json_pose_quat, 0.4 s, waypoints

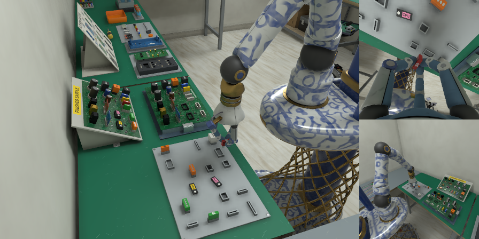R 406 163 95, 1 1 -100, 16 -99 -1, 4, tips 0 -14 145, 5 5 144, -6 5 143. Base. Camera 632 792 697, -10 -78 -62, -99 14 -2
{"arm": {"position": [0.406, 0.163, 0.095], "rotation": [0.007, -0.997, -0.079, -0.004], "gripper": 0.004, "thumb": [0.000, -0.014, 0.145], "index": [0.005, 0.005, 0.144], "middle": [-0.006, 0.005, 0.143]}, "base": [0.000, 0.000, 0.000]}

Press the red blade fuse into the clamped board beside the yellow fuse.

{"arm": {"position": [0.422, 0.059, 0.095], "gripper": 0.009, "thumb": [0.000, 0.006, 0.134], "index": [-0.014, -0.008, 0.127], "middle": [0.013, -0.007, 0.128]}}
